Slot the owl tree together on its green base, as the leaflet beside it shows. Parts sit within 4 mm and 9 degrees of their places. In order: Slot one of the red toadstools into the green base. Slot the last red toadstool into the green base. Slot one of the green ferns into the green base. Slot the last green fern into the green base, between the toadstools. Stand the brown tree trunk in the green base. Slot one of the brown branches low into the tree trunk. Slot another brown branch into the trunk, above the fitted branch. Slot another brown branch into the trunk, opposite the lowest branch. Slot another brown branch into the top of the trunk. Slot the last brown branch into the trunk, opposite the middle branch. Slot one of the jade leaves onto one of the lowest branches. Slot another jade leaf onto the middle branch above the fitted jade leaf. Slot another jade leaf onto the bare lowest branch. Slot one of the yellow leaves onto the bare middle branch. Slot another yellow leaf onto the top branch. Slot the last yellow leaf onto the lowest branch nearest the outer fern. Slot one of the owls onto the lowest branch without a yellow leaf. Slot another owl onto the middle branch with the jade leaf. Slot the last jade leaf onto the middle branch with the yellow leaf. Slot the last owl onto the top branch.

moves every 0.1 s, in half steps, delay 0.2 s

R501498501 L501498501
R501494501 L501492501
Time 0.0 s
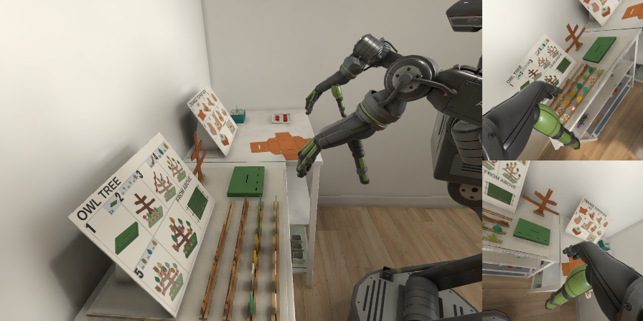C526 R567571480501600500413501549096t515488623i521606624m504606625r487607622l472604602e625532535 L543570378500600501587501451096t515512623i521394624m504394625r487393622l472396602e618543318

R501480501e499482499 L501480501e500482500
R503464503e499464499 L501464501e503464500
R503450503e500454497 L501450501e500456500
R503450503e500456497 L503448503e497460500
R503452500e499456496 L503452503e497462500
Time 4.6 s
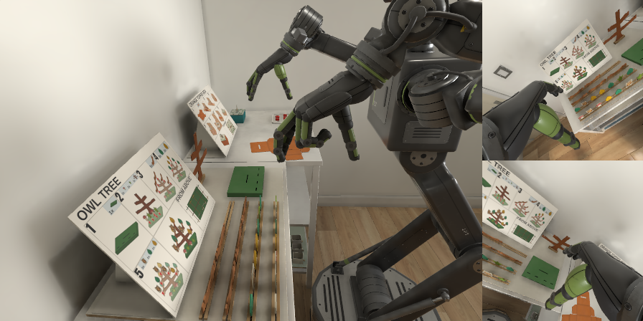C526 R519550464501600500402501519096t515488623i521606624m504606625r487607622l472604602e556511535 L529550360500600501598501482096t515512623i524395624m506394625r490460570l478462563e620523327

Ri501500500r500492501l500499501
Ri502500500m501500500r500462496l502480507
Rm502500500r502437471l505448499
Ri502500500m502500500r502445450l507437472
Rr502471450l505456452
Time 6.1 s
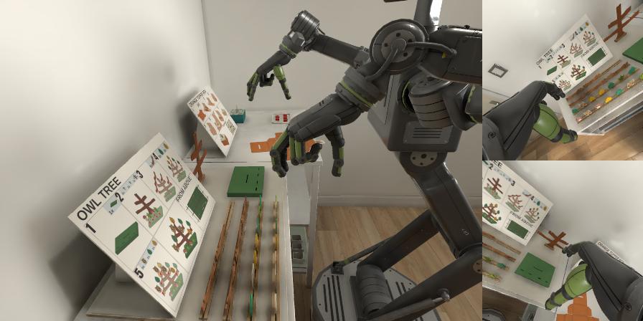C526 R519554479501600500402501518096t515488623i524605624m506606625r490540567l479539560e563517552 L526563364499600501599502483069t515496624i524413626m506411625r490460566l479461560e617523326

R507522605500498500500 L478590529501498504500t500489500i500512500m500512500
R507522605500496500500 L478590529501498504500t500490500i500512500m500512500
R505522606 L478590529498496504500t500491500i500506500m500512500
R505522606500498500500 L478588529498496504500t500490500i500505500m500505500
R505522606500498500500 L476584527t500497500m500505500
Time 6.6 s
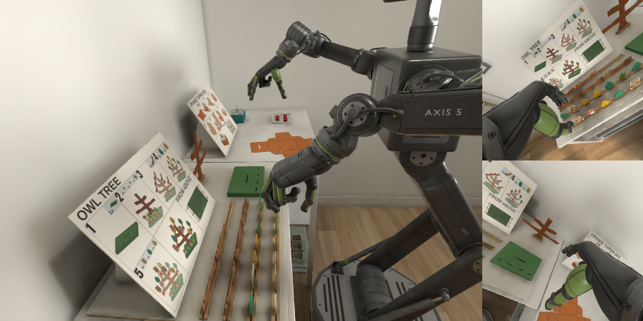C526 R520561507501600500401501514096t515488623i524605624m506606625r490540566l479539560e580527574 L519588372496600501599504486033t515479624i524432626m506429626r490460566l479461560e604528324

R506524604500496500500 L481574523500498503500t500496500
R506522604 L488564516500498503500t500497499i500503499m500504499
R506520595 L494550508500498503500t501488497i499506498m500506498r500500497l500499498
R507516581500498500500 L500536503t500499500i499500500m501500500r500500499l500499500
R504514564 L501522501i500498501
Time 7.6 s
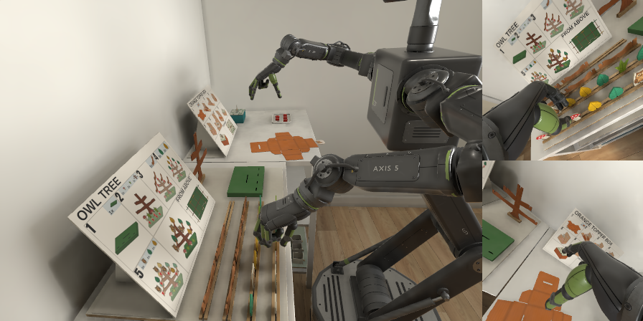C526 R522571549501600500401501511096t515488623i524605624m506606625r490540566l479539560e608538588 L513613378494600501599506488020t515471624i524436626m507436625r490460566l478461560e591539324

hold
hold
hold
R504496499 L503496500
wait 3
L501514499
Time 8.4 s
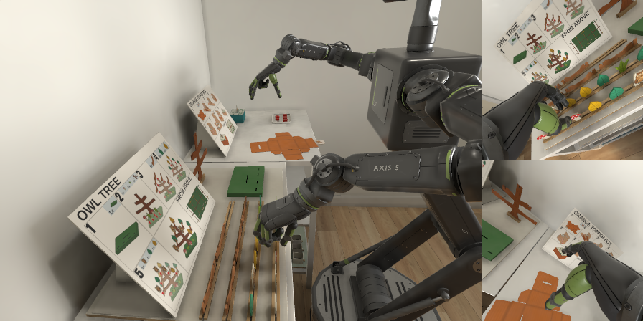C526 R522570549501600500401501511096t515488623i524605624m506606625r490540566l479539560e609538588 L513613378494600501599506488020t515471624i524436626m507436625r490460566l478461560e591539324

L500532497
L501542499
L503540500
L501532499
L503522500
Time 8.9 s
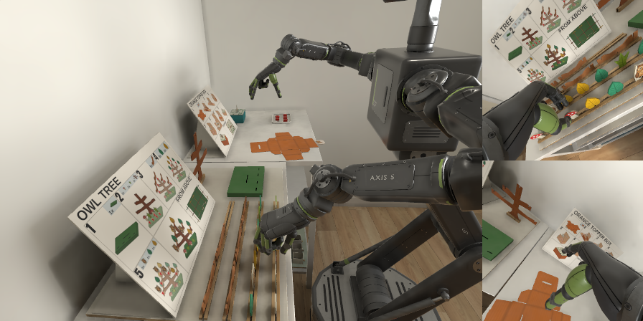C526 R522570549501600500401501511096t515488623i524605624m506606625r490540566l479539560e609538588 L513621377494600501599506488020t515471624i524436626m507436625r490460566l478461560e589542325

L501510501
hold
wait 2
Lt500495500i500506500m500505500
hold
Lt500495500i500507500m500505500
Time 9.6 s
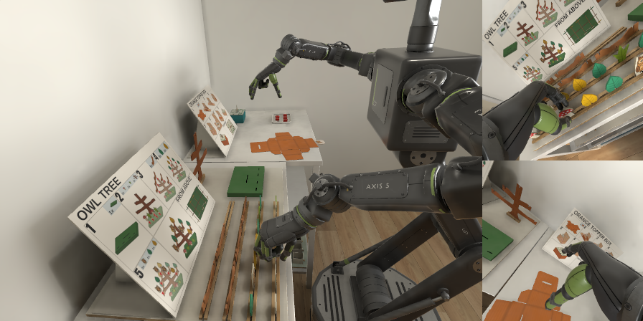C526 R522570549501600500401501511096t515488623i524605624m506606625r490540566l479539560e609538588 L513624377494600501599506488020t515471624i524436626m507436625r490460566l478461560e588543325

Lt500495500i500507500m500506500
Lt500496500i500506500m500505500
Lt500495500i500507499m500506500
Lt500495500m499505500
Lt500498500i500502500m500502500
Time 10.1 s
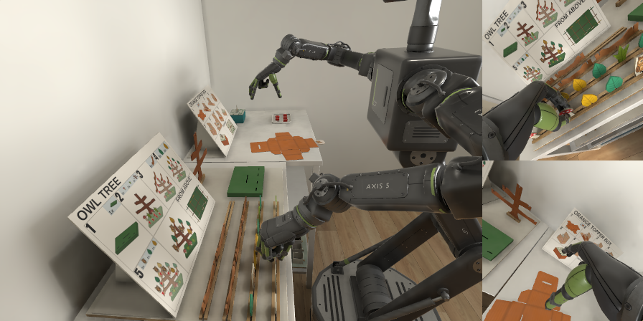C526 R522570549501600500401501511096t515488623i524605624m506606625r490540566l479539560e609538588 L513624377494600501599506488003t515463624i524446626m507445626r490460566l478461560e588543325

Lt501492497i499504498m499503498r500500499l500500499
Lt502485494i497508497m499506496r500500497l501500497
Lt502480491i497511495m499509494
L503498500t502481492i497510496r500500497
Lt502481492i497511495r500500497l501500498
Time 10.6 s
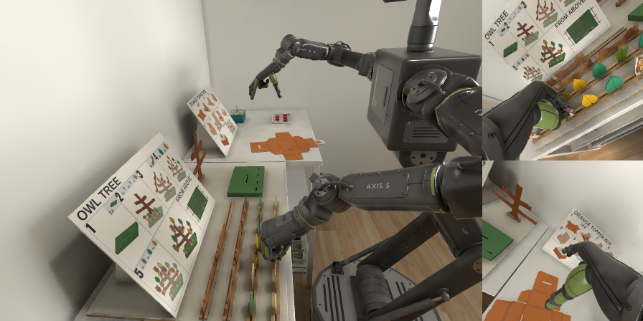C526 R522570549501600500401501511096t515488623i524605624m506606625r490540566l479539560e609538588 L513624377494600501599506488000t515461624i524448626m506448625r490460564l479461557e588543325

Lm499508496l501500498
L503492500r500500497l500500498
L503480500i498511496r500500497l500500498
L501468499
L501464499r500499497l500499498
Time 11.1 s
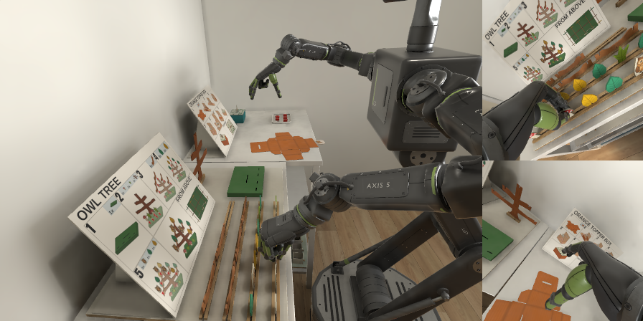C526 R522570549501600500401501511096t515488623i524605624m506606625r490540566l479539560e609538588 L513623377494600501599506488000t515461624i523448625m506448625r490460560l479461555e588543325

L503466500
L501472501
L503482500m500509496r500499499l500499498
L503492500
hold
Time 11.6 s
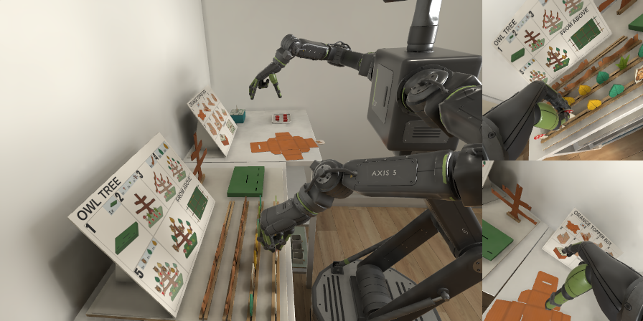C526 R522570549501600500401501511096t515488623i524605624m506606625r490540566l479539560e609538588 L513615377494600501599506488000t515461624i524449626m506447625r490459557l478459552e591540324

Lr499499499
hold
L501486504
L502464511
L500456533
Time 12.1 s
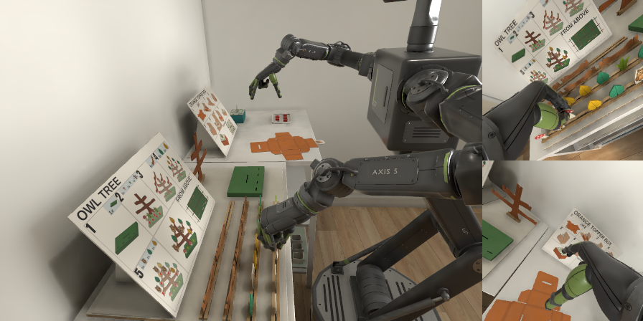C526 R522570549501600500401501511096t515488623i524605624m506606625r490540566l479539560e609538588 L513614378494600501599506488000t515461624i524449626m507447625r490458556l478459551e591539324

L497466568501498501500
L496478593
L494482600501498501500
L496484602e413568539
L497488603501498501500e406568554
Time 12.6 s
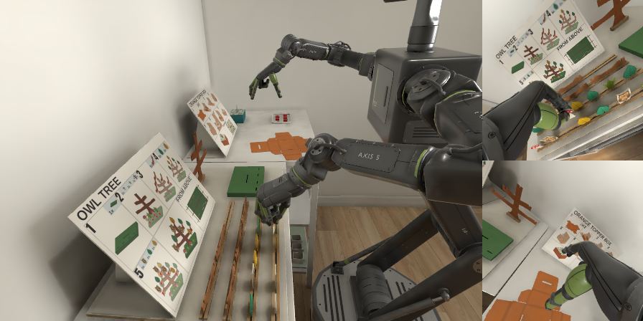C526 R522570549501600500401501511096t515488623i524605624m506606625r490540566l479539560e609538588 L512607396493600502599507490000t515461624i524449626m507447625r490458556l478459551e580549327

L497492606e402564565
Re503494500 L498496608500498500500e402562579
L497500606500496500500e409558590
L497504606e418552597
L497506606501498501500e429546603
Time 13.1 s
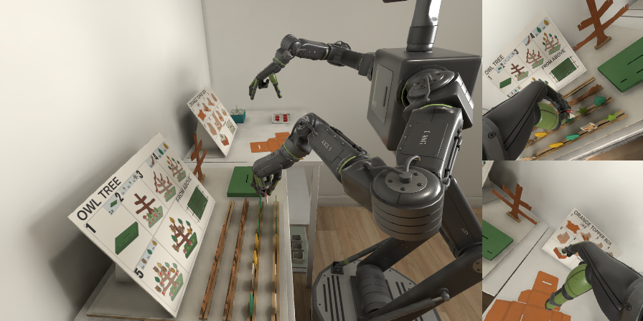C526 R522570549501600500401501511096t515488623i524605624m506606625r490540566l479539560e609537588 L510605424493600503599507492000t515461624i524449626m507447625r490458556l478459551e554566346

L497508606e439538605
L497508606501498501500e449532607
L497510606501498501500e459528609
L496510605503498503500e467520609
L497510603e476516607
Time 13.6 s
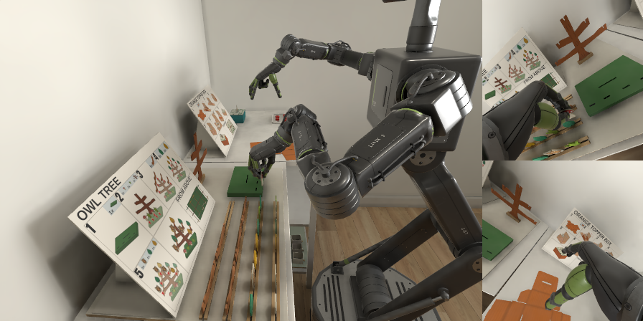C526 R522570549501600500401501511096t515488623i524605624m506606625r490540566l479539560e609537588 L509608453493600503600508494000t515461624i524449626m507447625r490458556l478459551e539576375

L497508600501498501500e482510604
L497508600e489506603
L498510589501498501500e498506589
L499518569t504481493i496511495m499509495r500499500e504506570
L498524545e505508541
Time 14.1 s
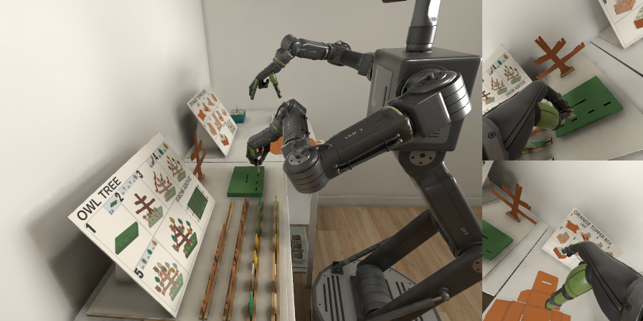C526 R522570549501600500401501511096t515488623i524605624m506606625r490540566l479539560e609537588 L507612481492600504600508496000t515461624i524449626m507447625r490458556l478459551e534579402

L499524520
L503518503
L501510499
L500504497501500501500
hold
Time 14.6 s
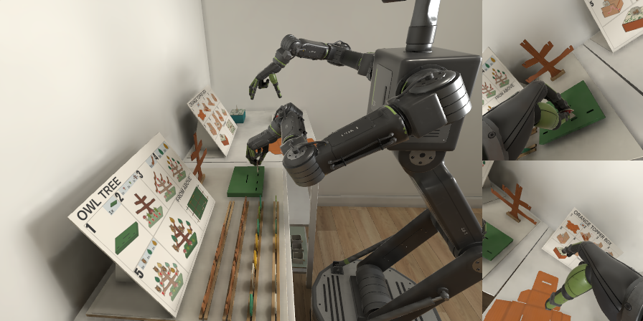C526 R522570549501600500401501511096t515488623i524605624m506606625r490540566l479539560e609537588 L507617487491600504600509496000t515461624i523449626m507448625r490457556l478459551e536581408

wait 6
L503498497
hold
hold
hold
L502500496
L503504494499500501500
L503506494
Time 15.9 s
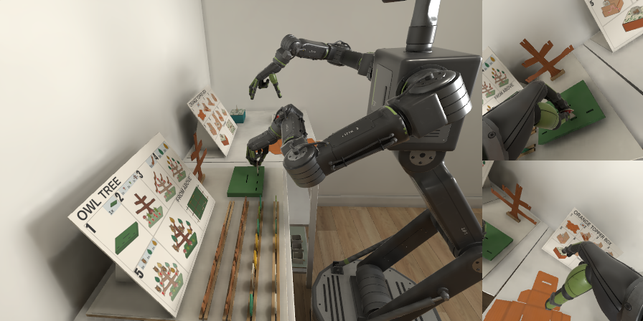C526 R522570549501600500401501511096t515488623i524605624m506606625r490540566l479539560e609537588 L507618487491600504600509496000t515461624i523449626m507448625r490457556l478459551e536581408

L503504497497500500500
L503504497
L501502499
hold
hold
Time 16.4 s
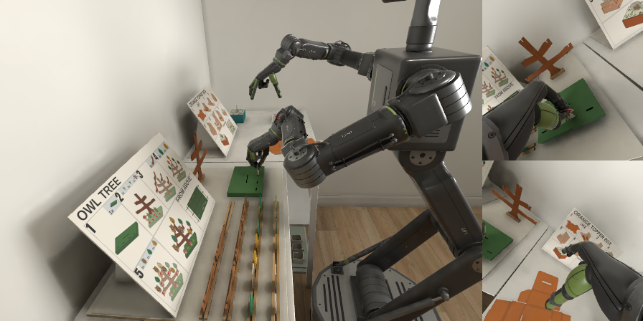C526 R522570549501600500401501511096t515488623i524605624m506606625r490540566l479539560e609537588 L507619487491600502599509496000t515461624i523449626m507448625r490457556l478459551e536582408

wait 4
L500502497503502500500t502481492i498510495
L500504497503504500500
hold
L501502499
L501506499
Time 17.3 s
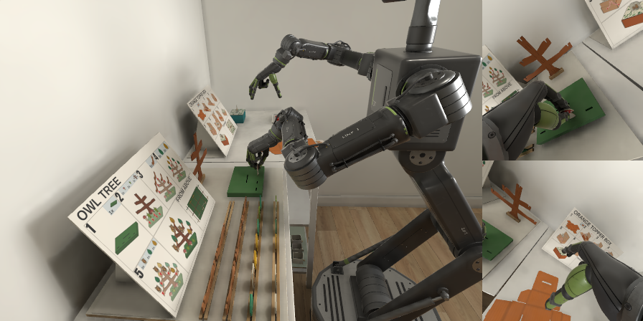C526 R522570549501600500401501511096t515488623i524605624m506606625r490540566l479539560e609537588 L507620487491600504599509494000t515461624i524449625m507447625r490457556l478459551e536582407

L501508499
L503510497
L501508499
L501508499
L501508499
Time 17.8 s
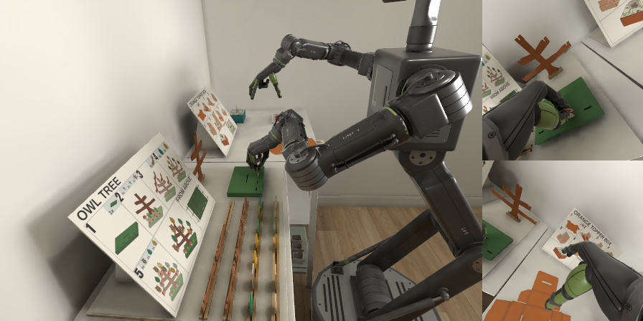C526 R522570549501600500401501511096t515488623i524605624m506606625r490540566l479539560e609537588 L507622487491600504599509494000t515461624i524449625m507448625r490457556l478459551e537583407

L501506499
L501504499
L503504497
hold
L500504497
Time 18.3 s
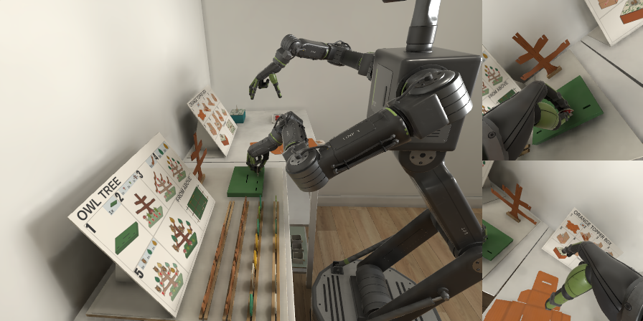C526 R522570549501600500401501511096t515488623i524605624m506606625r490540566l479539560e609537588 L507624487491600504599509494000t515461624i524449625m507448625r490457556l478459551e537584407

hold
hold
L501498499
hold
hold
hold
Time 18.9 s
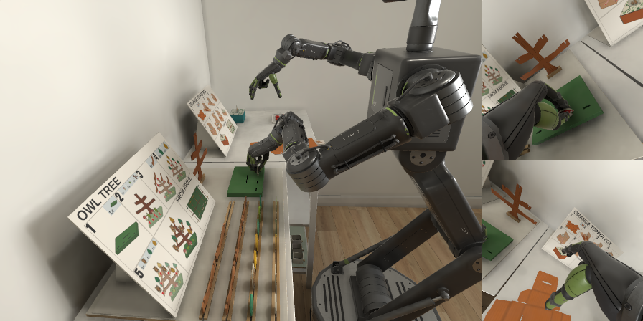C526 R522570549501600500401501511096t515488623i524605624m506606625r490540566l479539560e609537588 L507624487491600504599509494000t515461624i524449625m507448625r490457556l478459551e537584407

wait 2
L501498499
hold
Lt503482493i498509497
L501500499t502491497i499505498m499504498
L502504496500502500500t500501500i499500500m500499500
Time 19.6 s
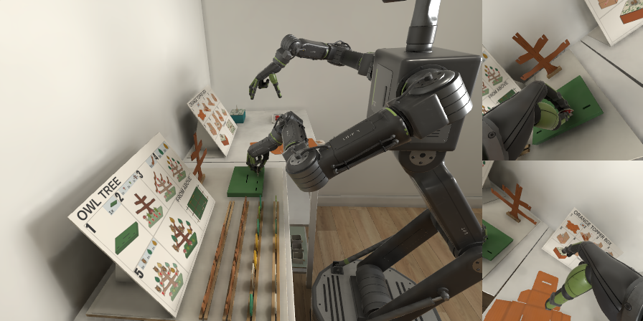C526 R522570549501600500401501511096t515488623i524605624m506606625r490540566l479539560e609537588 L507624487491600504599509494000t515461624i524449625m507448625r490457556l478459551e537584407

Lt500502500i500498500m500498500
L501504499500500500500t500504500i500496500m500496500
L500502497500498500500t500510500i501487500m500489500r500501502l500501501
Lt500511500i500488500r500503504l500501503
L502482496t500506500i500492500r500502506l501502506
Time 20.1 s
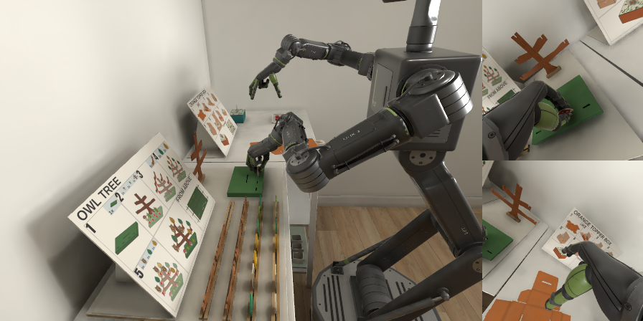C526 R522570549501600500401501511096t515488623i524605624m506606625r490540566l479539560e609537588 L507625487491600504599509494004t515464624i524446625m507444625r490457556l478459551e538584407

L503464497t500501500r500501504
L502446490
L502436479r500500502l500500502
L501446448m499500500r500500502l500500502e488478457
L502474414r500500502e495488421
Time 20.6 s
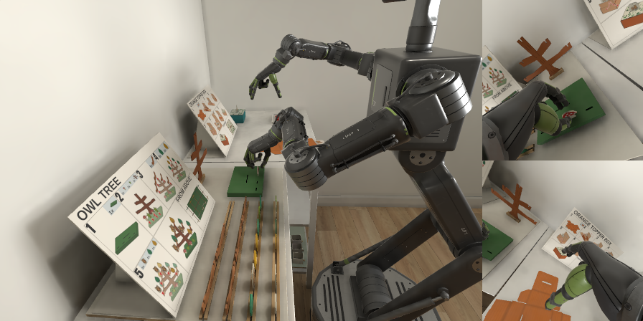C526 R522570549501600500401501511096t515488623i524605624m506606625r490540566l479539560e609537588 L507616486491600504599509494021t515471624i524436625m507435625r490460562l479461557e536581406

L502492392r500500502l501500502e506494397
L503498388499502499500r500500502
L505496390
L503498391r500500501
L503496391499502499500
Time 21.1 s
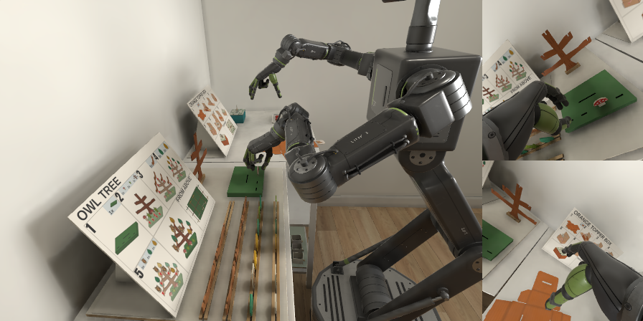C526 R522570549501600500401501511096t515488623i524605624m506606625r490540566l479539560e609537588 L507611461491600503599509493021t515471624i524436625m506435625r490460565l479461559e538579379

L503496391e544468391
L503496391
L503498388
L503498388500502497500
L503496391
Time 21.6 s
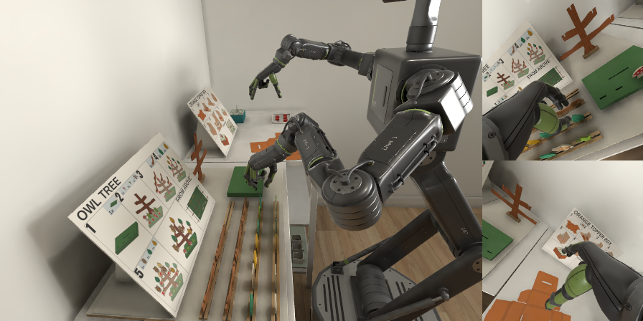C526 R522570549501600500401501511096t515488623i524605624m506606625r490540566l479539560e609537588 L508610432491600503599509492021t515471624i524436625m506435625r490460566l479461560e552571350

L503496391
L503498391
L503498391499502499500
L503496391
L503496391
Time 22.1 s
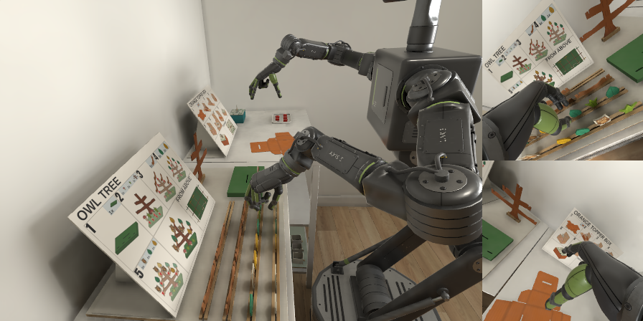C526 R522570549501600500401501511096t515488623i524605624m506606625r490540566l479539560e609537588 L509610403493600503599508491021t515471624i524436625m506435625r490460566l479461560e575554330

L503496391
L503498391499502499500
L503498391
L504498393e551458496
L504498395499502499500
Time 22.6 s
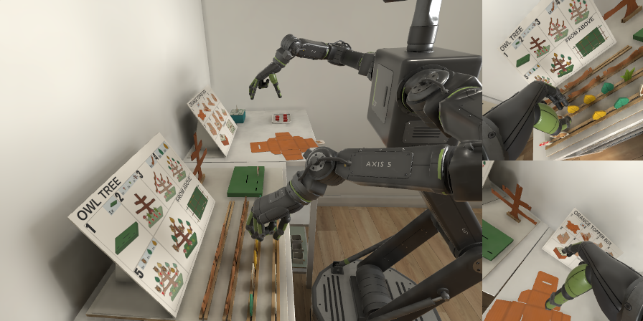C526 R522570549501600500401501511096t515488623i524605624m506606625r490540566l479539560e609537588 L509609373494600502599507489021t515471624i524436625m506435625r490460566l479461560e594536324

L502502408
L503510424
L503518451
L502526479
L502522496
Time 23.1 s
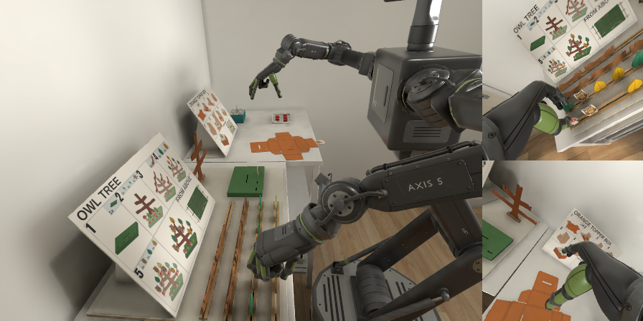C526 R522570549501600500401501511096t515488623i524605624m506606625r490540566l479539560e609537588 L510611349494600502599506489021t515471624i524436625m506435625r490460566l479461560e600529324

hold
hold
hold
hold
hold
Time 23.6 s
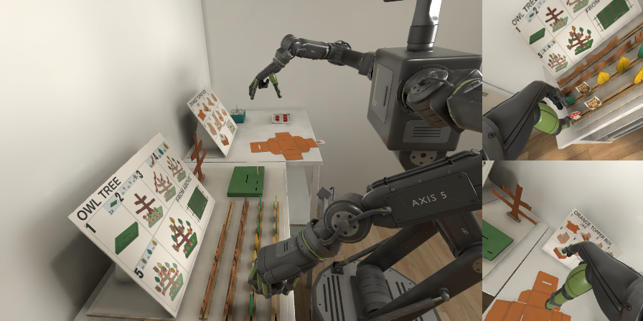C526 R522570549501600500401501511096t515488623i524605624m506606625r490540566l479539560e609537588 L510615347494600502599506488021t515471624i524436625m506435625r490460566l479461560e599531324

L501496504
hold
hold
L501500501
L501512501
L500526503
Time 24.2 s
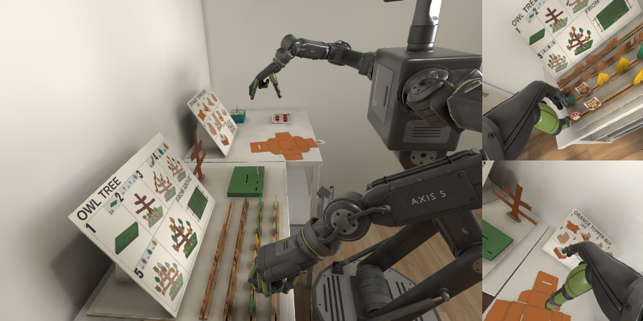C526 R522570549501600500401501511096t515488623i524605624m506606625r490540566l479539560e609537588 L510615348494600501599506488021t515471624i524436625m506435625r490460566l479461560e599531324

L500534503
L501534501
L501526499
L503518500
hold
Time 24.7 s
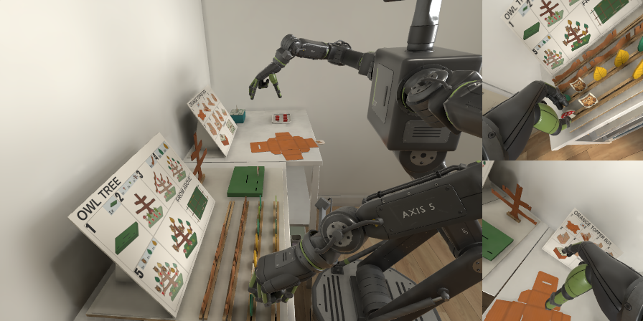C526 R522570549501600500401501511096t515488623i524605624m506606625r490540566l479539560e609537588 L509623348494600502599506489021t515471624i524436625m506435625r490460566l479461560e596535324

L501500501
hold
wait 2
Lt500496500i500505500m500504500
hold
Lt500496500i500505500m500505500
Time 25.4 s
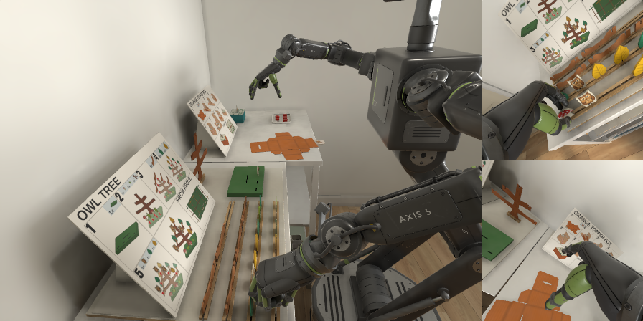C526 R522570549501600500401501511096t515488623i524605624m506606625r490540566l479539560e609537588 L509624348494600502599506489019t515470624i524437625m506436625r490460566l479461560e595535324

Lt500496500i500506500m500505500
Li500505500m500505500
Lt500497500i499506500m500505500
Lt500496500i499506500m500505500
Lm500505500
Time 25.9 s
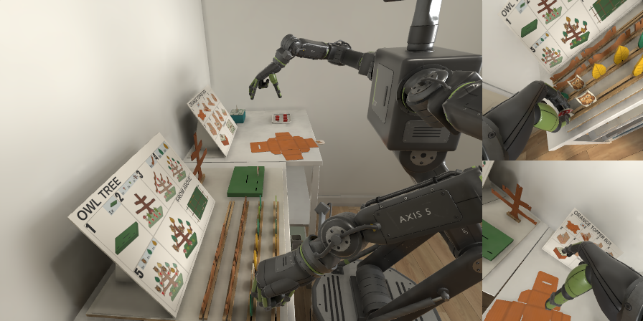C526 R522570549501600500401501511096t515488623i524605624m506606625r490540566l479539560e609537588 L509624348494600502599506489005t515465624i524445626m506444625r490460566l479461560e595535324

Lt500496500m500505500
Lt500497499i500504498m500501499
Lt501489496i499507497m500503497r500500498l500500498
Lt502482493i498510496m500506496r500500497
Lt502481492i497510496m499507496l501500497
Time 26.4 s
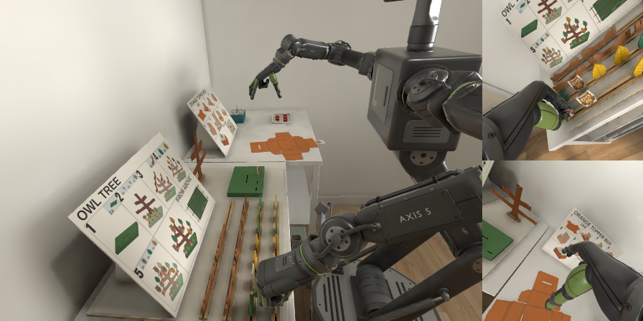C526 R522570549501600500401501511096t515488623i524605624m506606625r490540566l479539560e609537588 L509624348494600502599506489000t515463624i524449626m506447625r490460566l479461559e595535324

Li496511495m499508496r500500497
L501490501t502482493r500500497l501499497
L503478500
L503468500i497511496r500500497l500500498
L503464500l500500498
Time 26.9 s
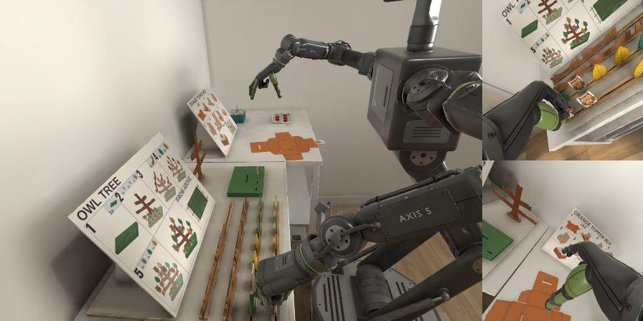C526 R522570549501600500401501511096t515488623i524605624m506606625r490540566l479539560e609537588 L509622348494600502599506489000t515461624i524449625m506448624r490460561l479460555e596534324

L504466502r500499497l500500498
L501472501
L501484501r500499498l500499498
L501492501
hold
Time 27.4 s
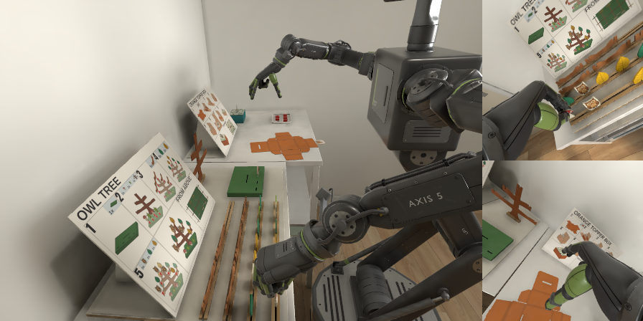C526 R522570549501600500401501511096t515488623i524605624m506606625r490540566l479539560e609537588 L509615348494600501599506488000t515461624i524449626m506448624r490459558l479460552e598531324

Lr500499499l500499499
hold
L503486503
L502464509t503481493r499499499
L500450527
L499452558501498501500
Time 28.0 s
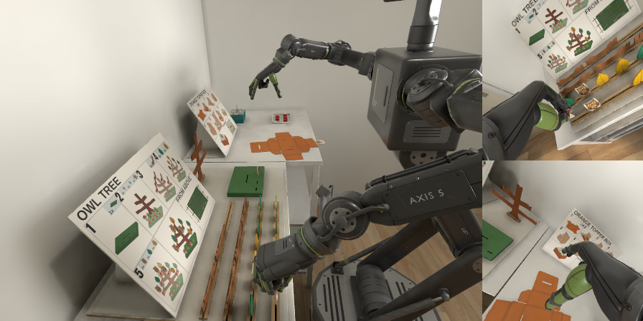C526 R522570549501600500401501511096t515488623i524605624m506606625r490540566l479539560e609537588 L509612349494600502599506489000t515461624i524449626m506448624r490458556l478458551e600530324

L497458582
L496460593
L495464597
L496468599500498500500
L496476602
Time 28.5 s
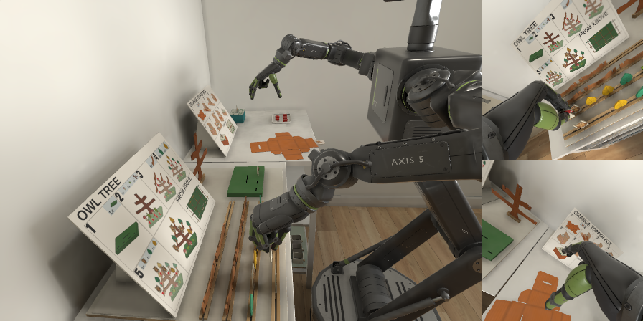C526 R522570549501600500401501511096t515488623i524605624m506606625r490540566l479539560e609537588 L508601369494600502599506489000t515461624i524449626m506448624r490457556l478458551e596534324

L497484603
L497492603
L497500603503498500500
L497508603
L497514603e408568557
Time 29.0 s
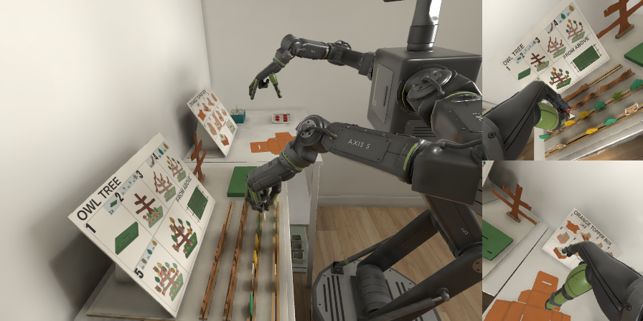C526 R522570549501600500401501511096t515488623i524605624m506606625r490540566l479539560e609537588 L507598397494600503599506491000t515461624i524449626m506448624r490457556l478458551e576551329

L496520602500498500500
L497522600
L497524600
L497522600501500501500
L499522599501498501500
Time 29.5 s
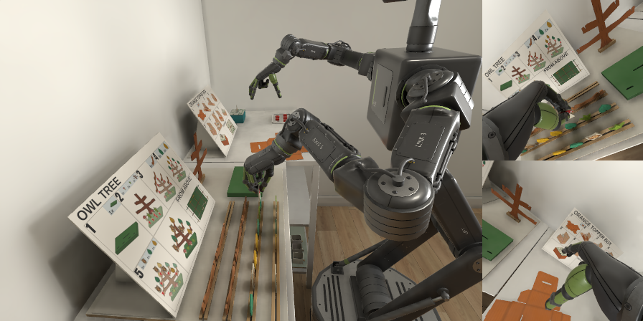C526 R522570549501600500401501511096t515488623i524605624m506606625r490540566l479539560e609537588 L505604425494600503600506492000t515461624i524449626m506448624r490457556l478458551e553569348

L499522599e449536593
L499522596e457528592
L496520593501500501500e465526592
L498524583t504481492i497512495m500507497e477526581
L500528565501498501500e487520563
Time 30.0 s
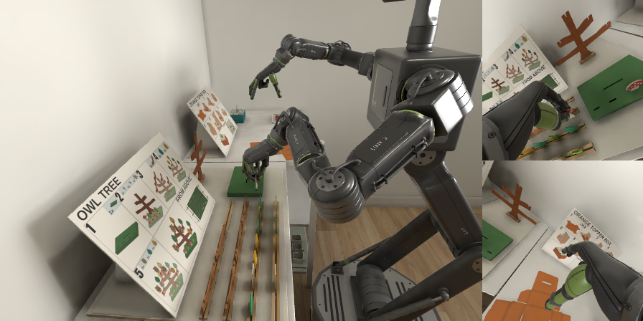C526 R522571549501600500401501511096t515488623i524605624m506606625r490540566l479539560e609537588 L504610452494600504600506493000t515461624i524449626m506448624r490457556l478458551e541579373

L501528540
L501524516
L501518501
L501512499
hold
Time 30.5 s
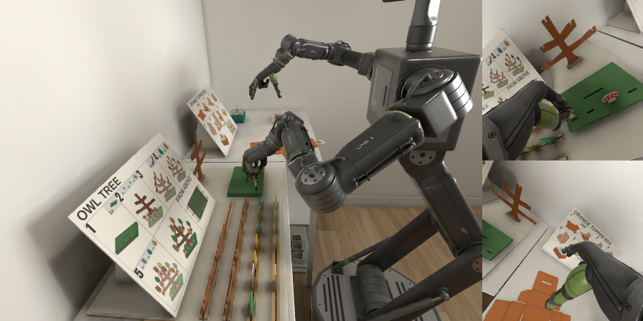C526 R522570549501600500401501511096t515488623i524605624m506606625r490540566l479539560e609537588 L504618462493600504600507494000t515461624i526450626m507447625r490457556l478458551e539583382

L501500499
hold
hold
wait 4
L502498496
hold
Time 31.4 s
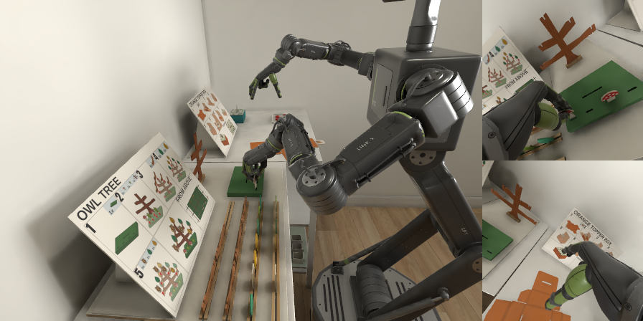C526 R522570549501600500401501511096t515488623i524605624m506606625r490540566l479539560e609537588 L503618462493600504600507494000t515461624i526450626m507447625r490457556l478458551e540583382

hold
Lt505481492m499509495
hold
Li494512494
L503500497499496501500
L504500496497490503500
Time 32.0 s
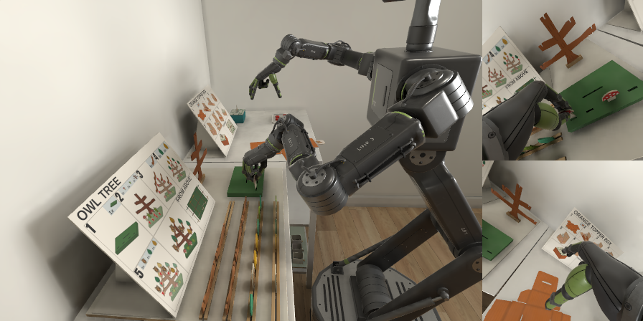C526 R522570549501600500401501511096t515488623i524605624m506606625r490540566l479539560e609537588 L503618462493600504600507494000t516461624i526450626m507447625r490457556l478458551e540583382

L506500497496488504500i498512495m499507496
L504502499496488504500
L503502497
L502502496
L502502496500498500500
